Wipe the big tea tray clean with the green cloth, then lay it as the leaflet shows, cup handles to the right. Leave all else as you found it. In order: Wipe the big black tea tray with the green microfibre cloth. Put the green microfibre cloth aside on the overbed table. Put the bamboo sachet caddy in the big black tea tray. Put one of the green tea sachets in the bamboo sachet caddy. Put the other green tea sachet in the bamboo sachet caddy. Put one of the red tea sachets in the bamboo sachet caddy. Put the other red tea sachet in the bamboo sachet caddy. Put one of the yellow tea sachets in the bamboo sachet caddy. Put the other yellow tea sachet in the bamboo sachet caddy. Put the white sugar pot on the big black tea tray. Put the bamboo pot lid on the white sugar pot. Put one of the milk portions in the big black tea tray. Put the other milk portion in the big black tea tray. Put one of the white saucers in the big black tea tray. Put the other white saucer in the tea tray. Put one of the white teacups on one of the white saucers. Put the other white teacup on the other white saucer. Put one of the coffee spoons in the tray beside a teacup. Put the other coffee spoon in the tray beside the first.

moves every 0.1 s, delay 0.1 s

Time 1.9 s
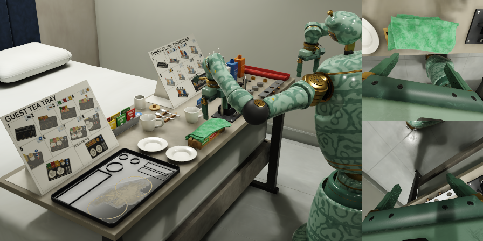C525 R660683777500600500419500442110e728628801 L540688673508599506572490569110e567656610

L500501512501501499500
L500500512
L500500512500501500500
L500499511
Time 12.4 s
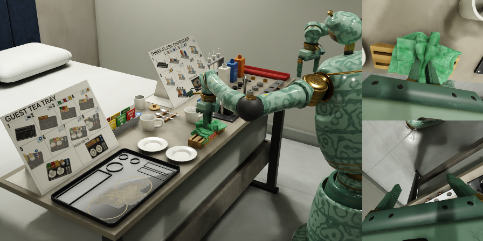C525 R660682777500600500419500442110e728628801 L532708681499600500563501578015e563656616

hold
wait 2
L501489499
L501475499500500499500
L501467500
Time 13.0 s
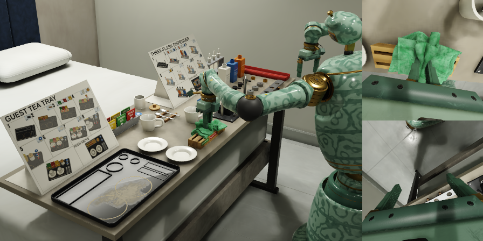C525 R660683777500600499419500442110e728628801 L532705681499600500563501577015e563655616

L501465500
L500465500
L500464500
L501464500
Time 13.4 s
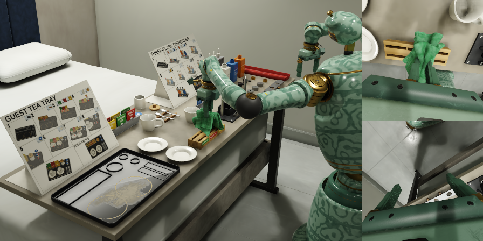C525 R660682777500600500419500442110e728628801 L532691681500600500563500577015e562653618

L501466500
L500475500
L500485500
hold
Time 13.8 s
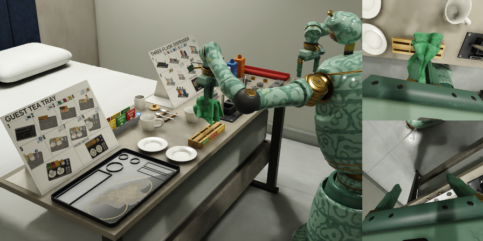C525 R660683777500600500419500442110e728628801 L532679681499600500563501577015e561650620

L501498500
hold
hold
hold
L500499500501499500500
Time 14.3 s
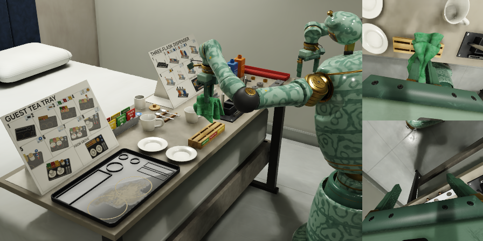C525 R660683777500600500419500442110e728628801 L532678681500600499563501577015e560650620

hold
hold
R501495499e501496499 L501495499e501494498
R501486499e502488496 L502487498e502484497
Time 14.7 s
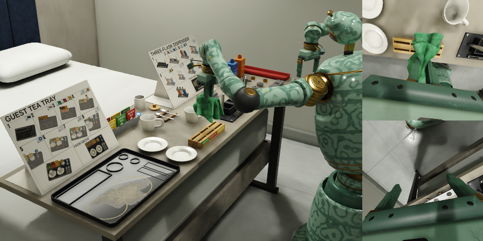C525 R660682777500600499419500442110e728628801 L532677681500600500563500578015e561649620

R502478498501500501500e503479493 L502478498e504473496
R502473498e504473491 L502472498501500501500e505464496
R501471499e503471490 L501469499e507455495
R500470500e502472490 L500469500e509446495
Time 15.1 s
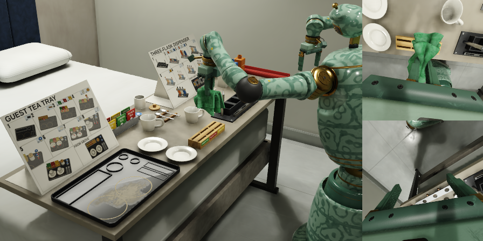C525 R660671776499600500419500442110e730617797 L532666681499600501563500577015e563634618

R500475501e502475492 L499474499e510445496
R500479501e501477492 L499478499e511444498
R500484501e501480494 L499484500e512446500
R499491501500500500500e500487496 L499491500500500500500e511452503
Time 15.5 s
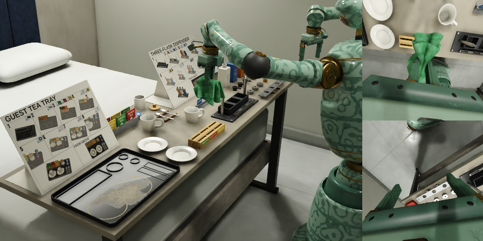C525 R660661776500600500419500442110e731607794 L532656681500600500563500578015e568610618

R500499500 L499498500e507472504
R500501500
hold
R500497499500500500500 L501498500500499500500
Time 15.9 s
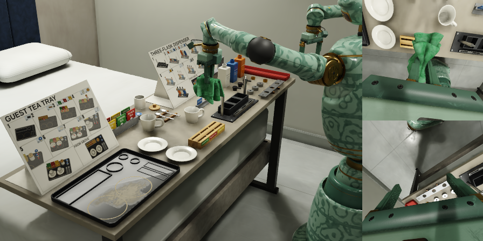C525 R660661777500600500419500442110e730606793 L532657681500600500563500577015e569603618

R501498499
hold
hold
hold
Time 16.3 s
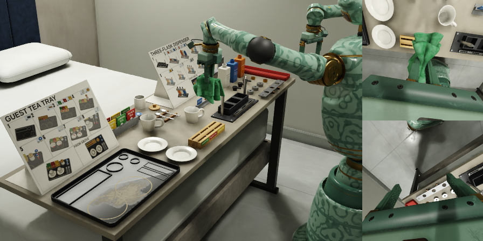C525 R660661777500600500419500442110e730606793 L532656681500600500563500578015e569603619

B500502500
B501507500
B502516500
B504525500
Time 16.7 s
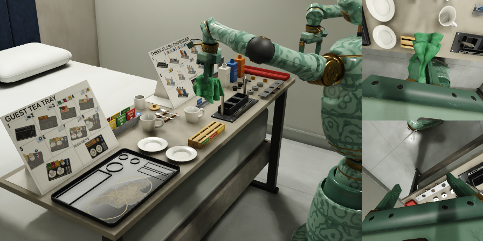C525 R657661775500600500419499442110e727606792 L530656680499600500563501578015e567603617

B505534500
B506541500
B507548500
B507553500
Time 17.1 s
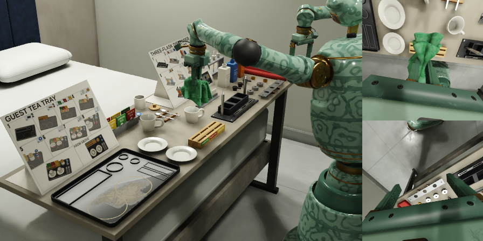C525 R642661767500600500419500442110e712606784 L514656672499600500563500578015e551603609

B508558499
B509560500
B509562500
B508562500
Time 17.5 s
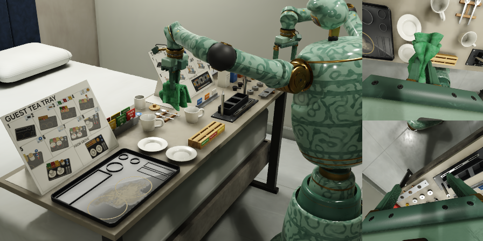C525 R619661756500600500419500442110e690606772 L491656660500600500563500578015e529603598

B508561500
B508558500
B508554499
B507548500
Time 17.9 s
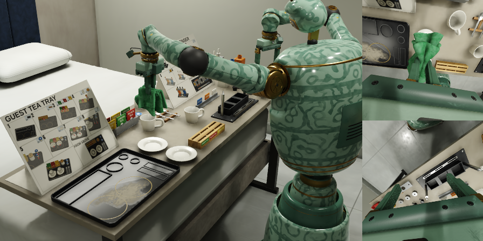C525 R597661744500600500419500442110e668606761 L469656649500600500563500578015e506603586

B506541500
B505534500
B504526500
B502516500
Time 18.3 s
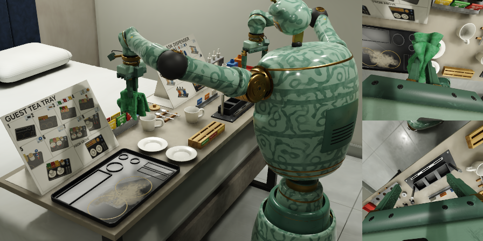C525 R583661737500600500419500442110e654606754 L455656642500600500563500578015e493603579

B501507500
hold
hold
hold
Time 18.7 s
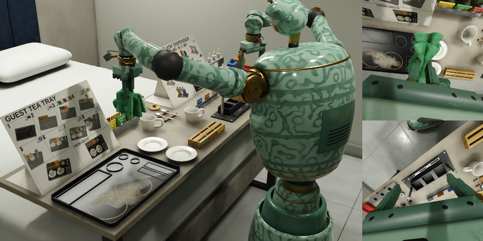C525 R582661737500600500419500442110e653606753 L454656641500600500563500578015e491603579

hold
hold
hold
hold
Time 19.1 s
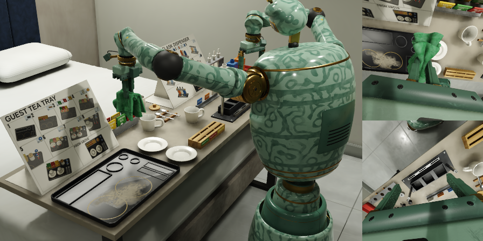C525 R582661737500600500419500442110e653606753 L454656641500600500563500578015e491603579

hold
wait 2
L509505485500499500500
L517511471500498500500
L521514468500498499500e512522466
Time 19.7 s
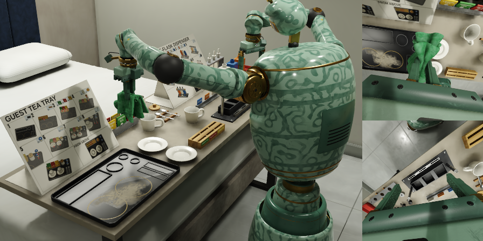C525 R582661737500600500419500442110e653606753 L457658635499600501562500578015e493609571

L521513470499498499500e519500472
L521513469499497499500e526486473
L523515462
L527518456500497499500
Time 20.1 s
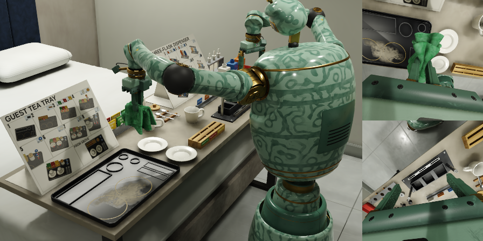C525 R582661737500600500419500442110e653606753 L466665622499600500560500580015e503606559

L528520453500496499500
L529521454500496499500e543493471
L527523457499497499500e540499474
L525526460499497500500e536502479
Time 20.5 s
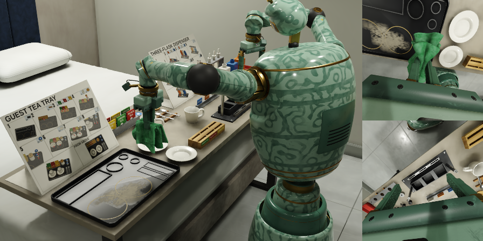C525 R582661737500600500419500442110e653606753 L478674603500600501557500582015e521603546

L518530470499497500500e524505485
L512533481e511509491
L506535490e498509498
L502534496e491507502
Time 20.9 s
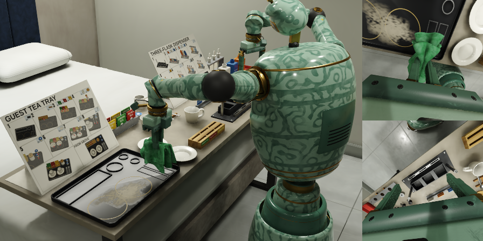C525 R582661737500600500419500442110e653606753 L483688594500600500555500583015e527607542

L500533499e487509503
L500534500
L500534500500499500500
L500533499
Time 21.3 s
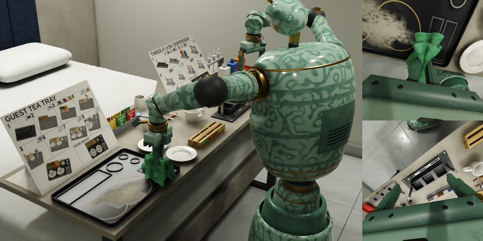C525 R582661736500600500419500442110e653606753 L483702594500600500555500584015e521611544

L500530499
L501525500e489512503
L501515500
hold
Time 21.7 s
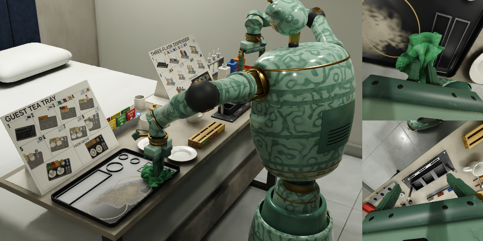C525 R582661737500600500419500442110e653606753 L483712594500600500555500584015e516615545

hold
hold
L497503493
L490503481
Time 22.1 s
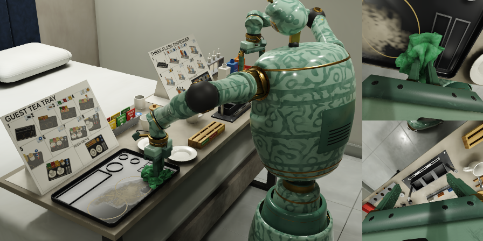C525 R582661737500600500419500442110e653606753 L483712593500600500555500584015e517615545

L483503471
L480501465
L479500464
L478501463
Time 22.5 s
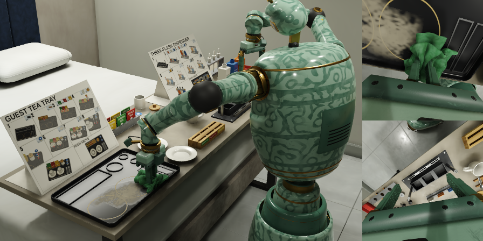C525 R582661737500600500419500442110e653606753 L475713581501600501555499584015e519614543

L477501463499499500500
L477501464
L478502463
L478502463
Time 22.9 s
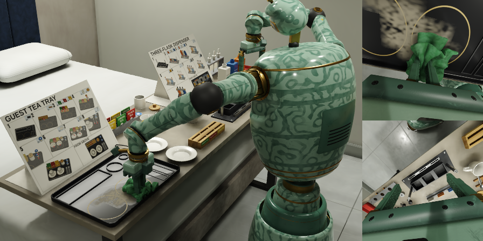C525 R582661737500600500419500442110e653606753 L466713567501600501555499584015e519616543

L478501463
L477502463
L476502465
L473502470
